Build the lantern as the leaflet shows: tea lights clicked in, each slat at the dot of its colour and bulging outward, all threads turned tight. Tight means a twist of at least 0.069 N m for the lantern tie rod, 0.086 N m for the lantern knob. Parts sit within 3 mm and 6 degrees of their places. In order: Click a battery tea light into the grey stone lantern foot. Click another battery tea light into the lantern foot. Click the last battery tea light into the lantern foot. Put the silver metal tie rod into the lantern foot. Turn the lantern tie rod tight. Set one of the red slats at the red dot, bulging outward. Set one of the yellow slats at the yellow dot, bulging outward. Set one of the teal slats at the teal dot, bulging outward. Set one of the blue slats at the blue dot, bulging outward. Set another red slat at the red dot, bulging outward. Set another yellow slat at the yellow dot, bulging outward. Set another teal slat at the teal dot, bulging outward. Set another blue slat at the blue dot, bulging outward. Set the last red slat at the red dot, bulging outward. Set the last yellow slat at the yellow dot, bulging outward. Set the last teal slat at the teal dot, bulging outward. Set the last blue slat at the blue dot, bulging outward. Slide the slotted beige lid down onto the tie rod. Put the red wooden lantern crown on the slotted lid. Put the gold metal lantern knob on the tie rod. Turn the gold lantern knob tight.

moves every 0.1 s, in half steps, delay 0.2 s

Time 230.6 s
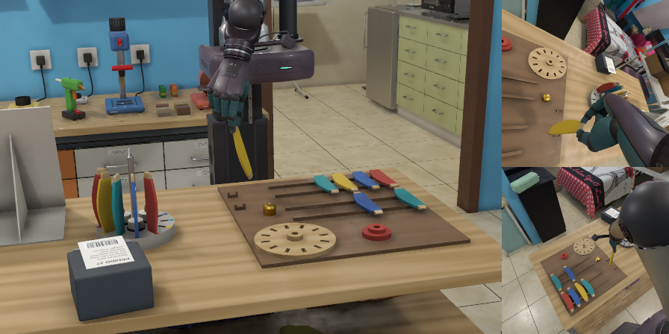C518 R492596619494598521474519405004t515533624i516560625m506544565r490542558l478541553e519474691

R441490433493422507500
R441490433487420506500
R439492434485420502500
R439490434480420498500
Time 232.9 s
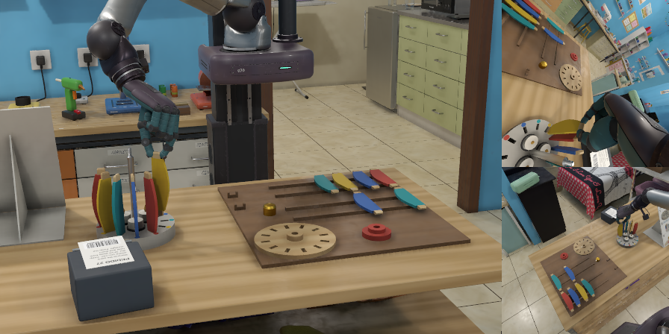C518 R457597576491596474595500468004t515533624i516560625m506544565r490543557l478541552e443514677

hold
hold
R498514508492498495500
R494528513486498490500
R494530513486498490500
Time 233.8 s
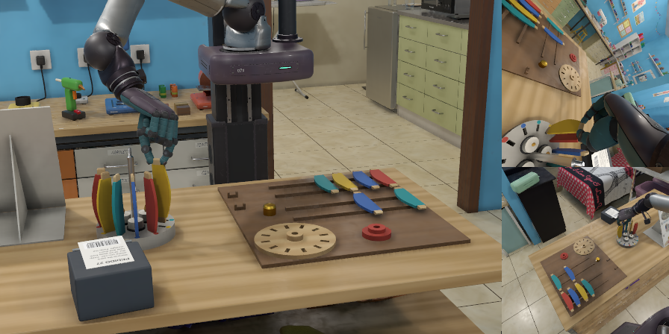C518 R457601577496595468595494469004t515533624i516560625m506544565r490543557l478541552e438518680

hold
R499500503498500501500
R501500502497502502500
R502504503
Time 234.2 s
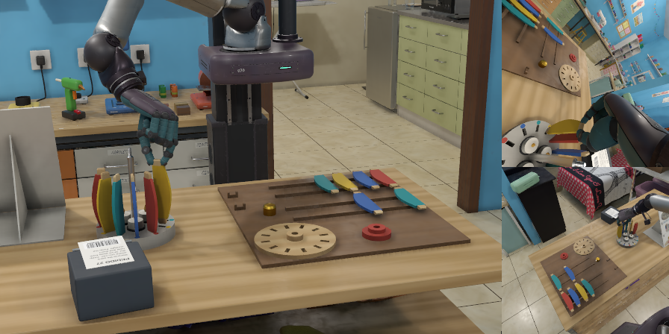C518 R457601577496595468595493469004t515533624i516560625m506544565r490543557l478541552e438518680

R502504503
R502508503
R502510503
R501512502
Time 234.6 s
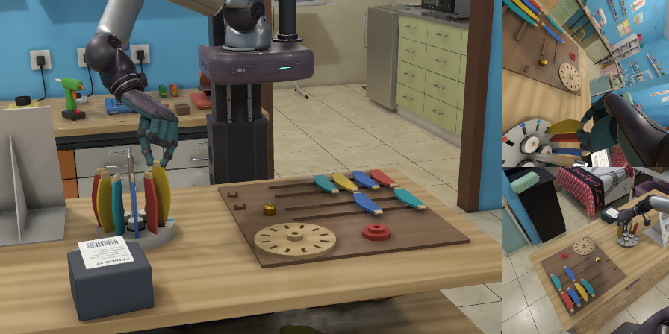C518 R457602577495594467595494468004t515533624i516560625m506544565r490543557l478541552e438518680

R501512502
R501514502
R502514503
R502512503
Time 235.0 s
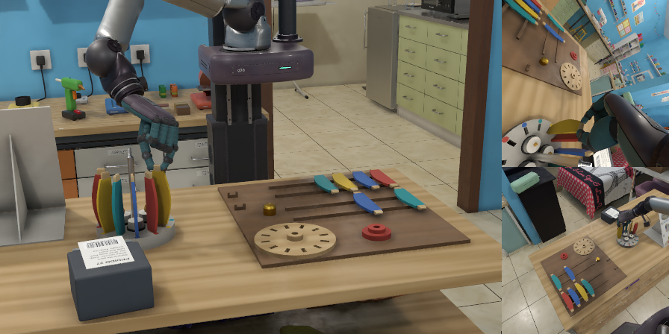C518 R457604577495594467595494468004t515533624i516560625m506544565r490543557l478541552e437520680

hold
R502498503
hold
hold
R501498502
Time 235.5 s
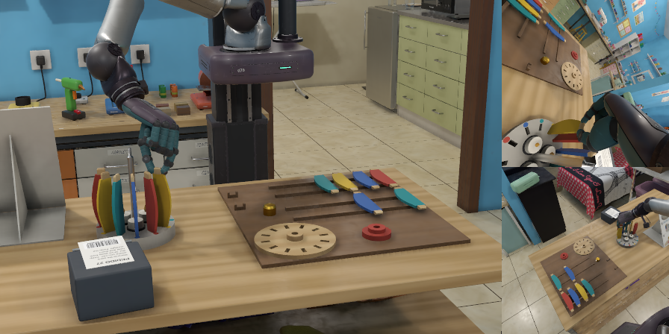C518 R457605577495594467595494468004t515533624i516560625m506544565r490543557l478541552e437520680

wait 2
Rt501506499
Rt500503499i500497499
Rt500499500i500501500
Rt500497500i500503500
Rt500496500i500505500
Rt500496500
Ri499504500m500500502r500499502l500499502
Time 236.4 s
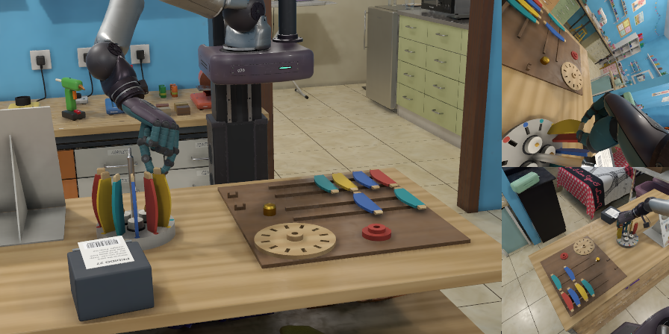C518 R457605577495594467595494468008t515530624i516563625m506544565r490543557l478541552e437520679

Rt500498500m500500504r500498504l500499504
Rr500499504
Rt500499500l500500503
Rm500500502r500500502
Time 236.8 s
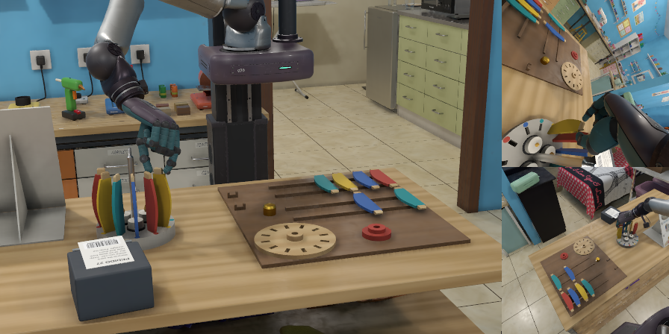C518 R457605577495594467595494468013t515528624i515567625m506544568r490541560l478540555e437520679

R501496502m500500502r500500502l501500502
R502492503m500500502r500500502
R515478505501498502500m500500502r500500502
R536458508503496501500m500500502r500500502l500499501
R576460511504492500500m500500502
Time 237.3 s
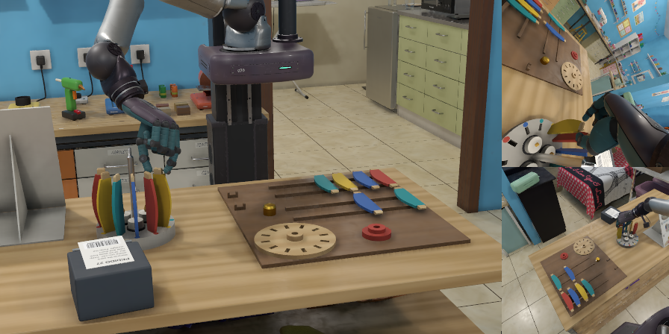C518 R457605577495594467595494468014t515527624i515567625m507544570r490541563l478540558e437520680

R618476518509486499500m500500502r500499501
R650502521511482498500m500500502r500499501l501500501
R666518523513480499500l501500501
R670526525513480499500
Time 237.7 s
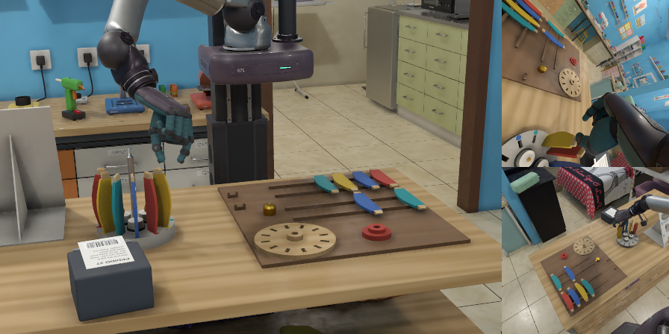C518 R469600579497595469596495473013t515527624i515567625m507543573r490540565l478539559e442514678

R671528527513480499500
R671528527512480500500
R672528526512480500500
R671530524513480501500
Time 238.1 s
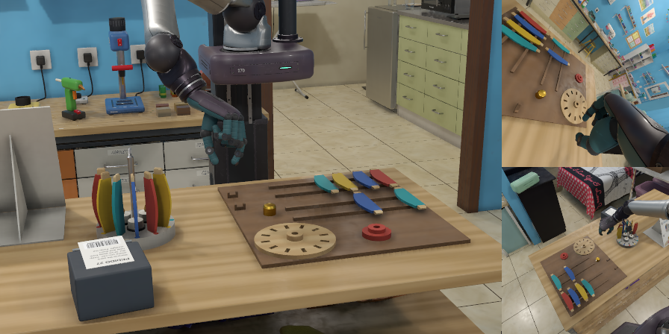C518 R492604582500597476598496482013t515527624i515567625m507543574r490540566l479539560e449512673

R670530525514480500500
R670530525513480501500
R670528525513478501500
R672528526513478501500
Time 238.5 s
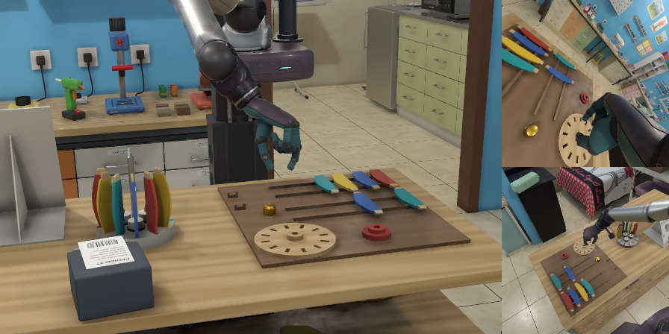C518 R523609587502599484600497494013t515527624i515567625m507543574r490540566l479539560e465514662

R672528526513480501500
R672530526513480501500
R670530525511480502500
R670530525512480504500
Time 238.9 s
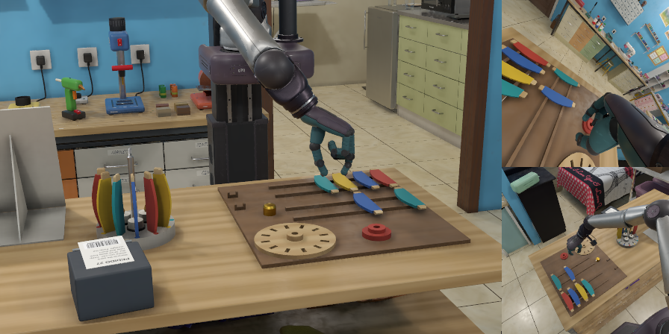C518 R550614591502600491600498506013t515527624i515567625m507543574r490540566l479539560e483520654

R670532525512480504500
R651538523511482502500
R623546519508486502500
R580540514506490501500
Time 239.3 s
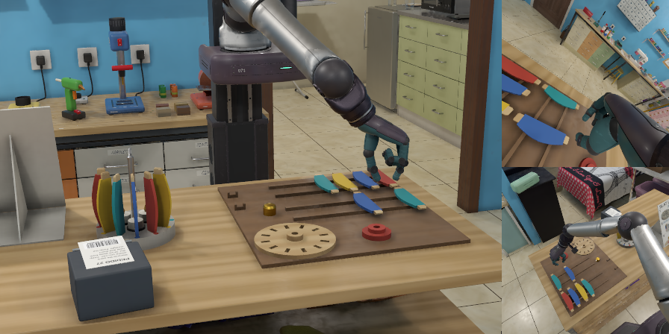C518 R577619595501600499599500517013t515527624i515567625m507543574r490540566l479539560e505530650

R541524509
R515508505500498500500
hold
hold
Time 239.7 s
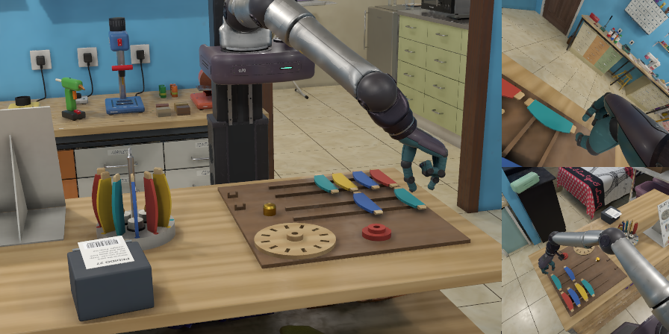C518 R590625598499600502598500522013t515527624i515567625m507543574r490540566l479539560e514537651

hold
hold
R497498502
R494498502
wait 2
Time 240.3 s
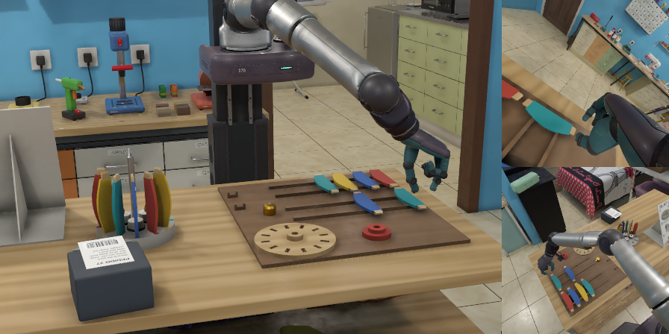C518 R591626598500600502598500522013t515527624i515567625m507543574r490540566l479539560e515538651

hold
R497524502
R497548502
R497562502
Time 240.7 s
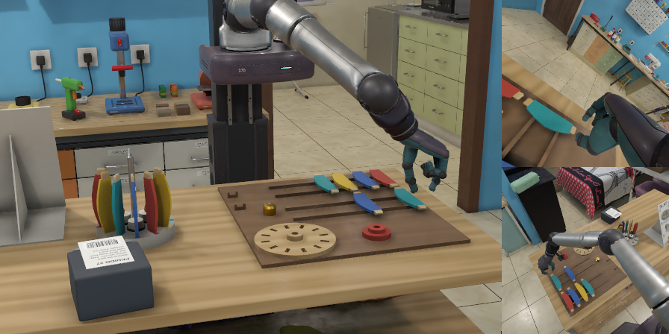C518 R590626598500600502598500522013t515527624i515567625m507543574r490540566l479539560e515538651

R498556501
R498536501
hold
hold
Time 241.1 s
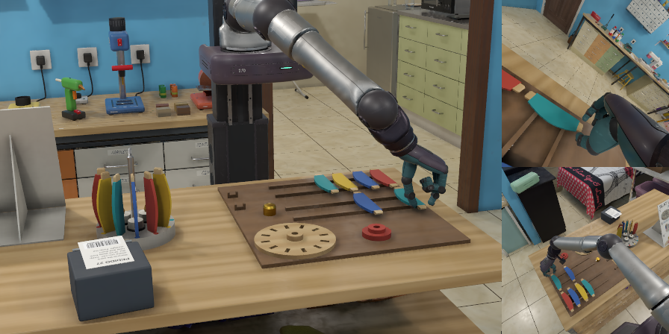C518 R590635598500600502598500522013t515527624i515567625m507543574r490540566l479539560e516545650

hold
hold
Rt500504500i500495500
hold
Ri500495500
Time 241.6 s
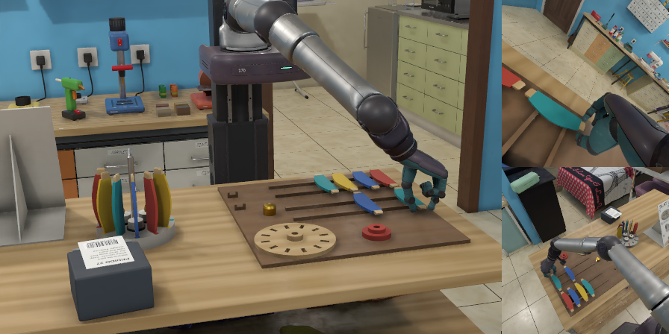C518 R590636598500600502598500522012t515528624i515566625m507543574r490540566l479539560e517546650

Rt500503500i500495500
Rt500503500i500495500
Rt500503500i501495500
Rt500501500i500497499
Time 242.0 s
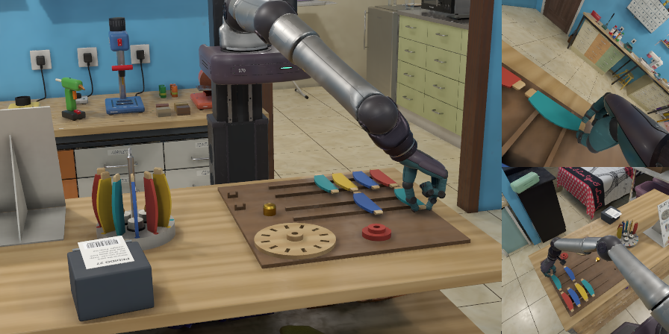C518 R591636598500600502598500522006t515531624i515561626m507543574r490540566l479539560e517546650

Rt500502499m500500499r500500498l500500498
R497494502m500500498
R497482502m500500497r500501498l500500498
R497462502r500501498
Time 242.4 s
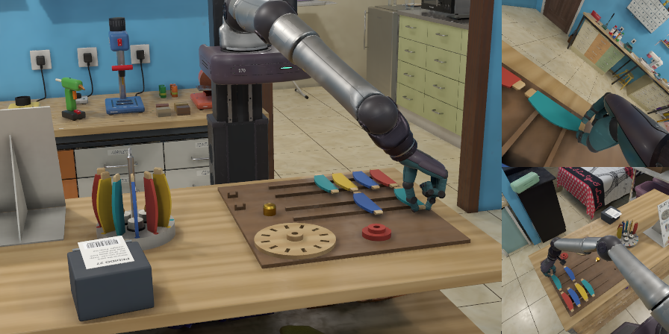C518 R591636598500600502598500522005t515531624i516560625m507544573r490540564l479539558e516545650

R497430502
R498396501
R498366501
R498350501
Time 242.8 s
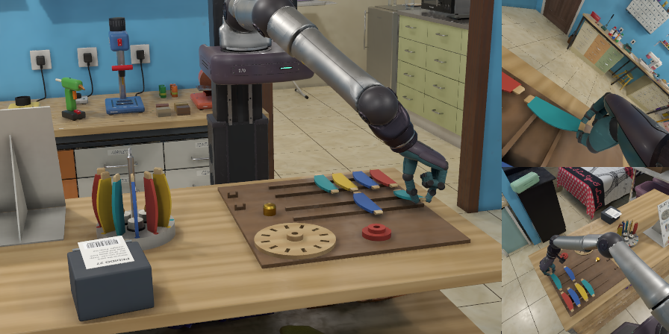C518 R590630598500600501598500522005t515531624i516560625m507544571r490541563l479539557e515542650

R498356504
R498376504
R498418504
R497454502
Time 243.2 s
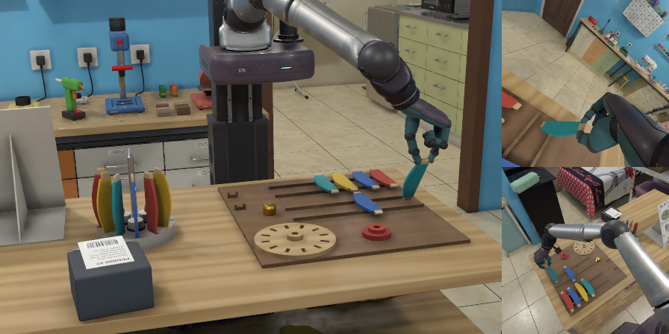C518 R591607598500600501598500522005t515531624i516559625m507544571r490541563l479539557e513527652

hold
hold
hold
hold
